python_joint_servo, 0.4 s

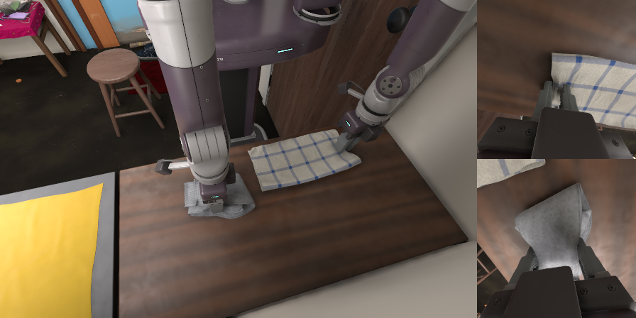R joints -2 40 20 105 -1 17 -83, 420 -175 142, -1 0 -100, 100 -8 -1, 65. L joints 3 32 29 112 24 8 -23, 367 195 137, 0 -6 -100, 8 -100 6, 18. Torso joints 675. Base. Camera 626 -180 643, -49 14 -86, 25 97 2
right.servo_j([-0.038, 0.693, 0.341, 1.831, -0.010, 0.288, -1.440])
right.gripper.move(0.065)
left.servo_j([0.058, 0.558, 0.499, 1.961, 0.425, 0.136, -0.404])
left.gripper.move(0.018)
torso.move(0.675)
base.move(0.000, 0.000, 0.000)

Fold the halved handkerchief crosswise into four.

right.servo_j([-0.041, 0.697, 0.342, 1.828, -0.015, 0.286, -1.433])
right.gripper.move(0.043)
left.servo_j([0.028, 0.557, 0.510, 1.944, 0.457, 0.149, -0.405])
left.gripper.move(0.009)
base.move(0.000, 0.000, -0.001)
